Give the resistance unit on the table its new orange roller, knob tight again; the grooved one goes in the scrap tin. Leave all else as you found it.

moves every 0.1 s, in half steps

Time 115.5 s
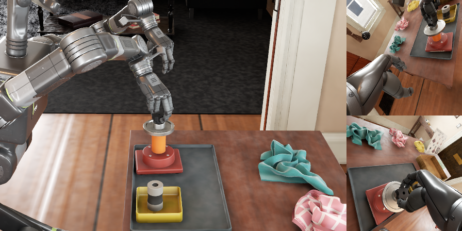C527 R494688615500600501561500420033t515522624i524570625m506572625r490540559l479540554e447616566 L492675685500600500426500567056t515489625i523418626m506418625r490460566l478461559e434668753

R497498499498620501500t502512498i499495499m500495499
R496498500498594501500t500503500i500498500m500498500r500500501l500500501
R496498500500558500500t500499500i500501500m500501500
R496498500501500502500t500498500i500501500r500499501
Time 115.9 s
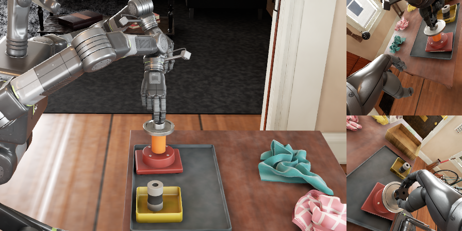C527 R495688615501600499502499400035t514522624i524571625m506573625r491540559l479540554e451621578 L492675685500600500426500567056t515489625i523418626m506418625r490460566l478461559e434668753

R496498500501446502500t500498500i500502500m500501500
R497498499500404500500t500497500i500502500m500502500
R497498499500384500500t500495500i500505500m500505500r500500502l500500501e487490414
R499498498500376500500t501496500l500500503
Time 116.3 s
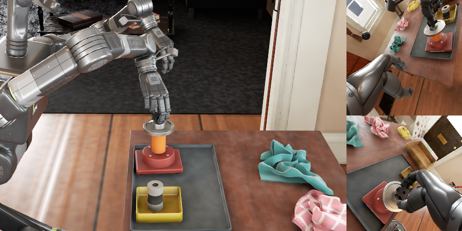C527 R494688615500600500551500414042t514518624i524575625m506576625r491540559l478540554e449619568 L492675685501600500426500567056t515489625i523418626m506418625r490460566l478461559e434668753

R498498496500376500500t501497500r499501504
R497498497500374500500r499501504l500500503
R497498499502376499500
R497498499502378499500r500500502l500500502e475542389
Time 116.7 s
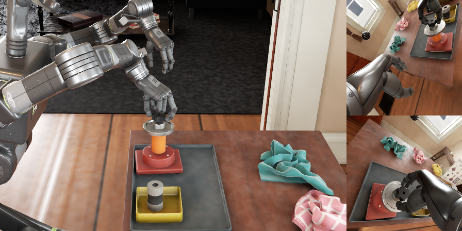C527 R494688615500600499598500480047t515516624i524578625m506579625r490541564l478540558e445622546 L492675685500600500426500567056t515489625i523418626m506418625r490460566l478461559e434668753

R498498496502382499500r500500502l501500501
R498496496502390499500i500501500
R499498498503398501500l501499501
R501498497503412501500t500505500i500495500m500495500
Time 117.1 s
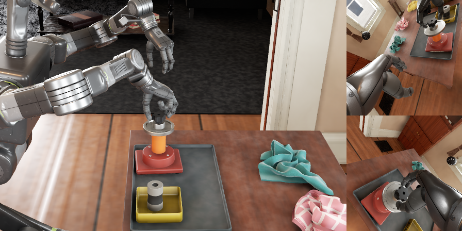C527 R494688615500600499585501552048t515516624i524578625m506579625r490540566l479539559e442632530 L492675685501600500426500567056t515489625i523418626m506418625r490460566l478461559e434668753

R501498497502428499500t500511500i500489500m500490500
R499498498502450499500t500512500i499488500m500488500
Rt500502500i499500500m500500499
R499500498501492502500t500508498i499500499m500501499r500500498l500501498
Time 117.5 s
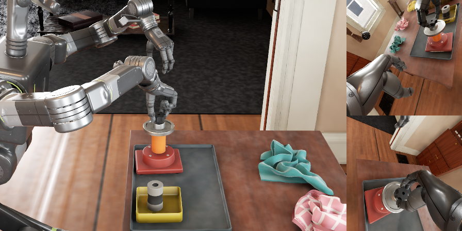C527 R494688615500600500561500579036t516520625i524571626m506571626r490540566l479539560e442639526 L492675685500600500426500567056t515489625i523418626m506418625r490460566l478461559e434668753

Rt500515496i499497498m500498498r500500497l501500497
R499498498500500500500t500516496i499494498m500495498l501500497
R500498500500504500500t500517496i499492498m500492498r500500497l501500497e499492503
R500498500500530500500t500516497r500500497e494474507
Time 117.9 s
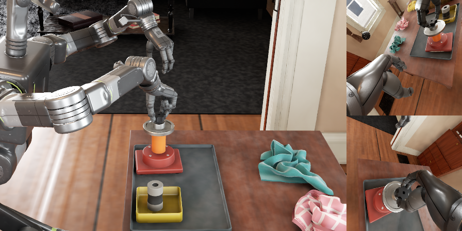C527 R494688614500600500561500579034t516522624i523572625m506572624r490540563l479539556e442639526 L492675685501600500426500567056t515489625i523418626m506418625r490460566l478461559e434668753

R498498501500560500500i500492499l500500498
R498498501500586500500r500500497l500500498
R500498500500596500500l500500498
R500498500499604498500e510436570
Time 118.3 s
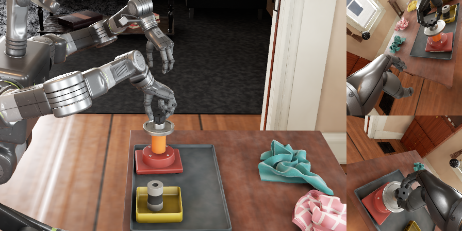C527 R494688615499600500591501542034t514522624i524570625m506571624r490540559l479539554e442630531 L492675685500600500426500567056t515489625i523418626m506418625r490460566l478461559e434668753

R500498500499614498500r500501498l500501498
R499498498500622500500
R499498498500626500500e526458622
R499498498498628501500t503517496r500501499l500501499
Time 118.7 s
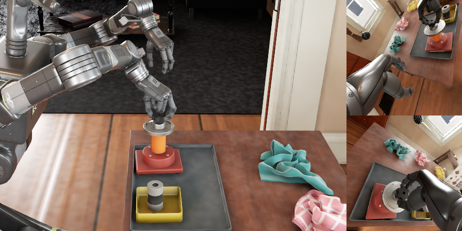C527 R494688615500600501594501466034t514522624i524570625m506571624r490541557l478540552e445620550 L492675685500600500426500567056t515489625i523418626m506418625r490460566l478461559e434668753

R497498499498626501500
R497500497498626501500
R497500497500626500500t504516496r499501499l500501499e523518601
R495500498499614503500t502509498i499496499m500496499r500501500
